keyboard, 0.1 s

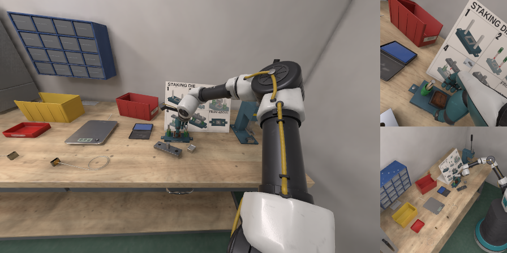R -34 399 583, -12 99 -1, -6 0 100, 57, tips 15 11 124, 21 82 125, 4 83 125, -13 83 122, -28 86 109. Base. Head -48 27. Camera 456, 5 53 85, 100 -10 0

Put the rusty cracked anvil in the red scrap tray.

> f3 x1
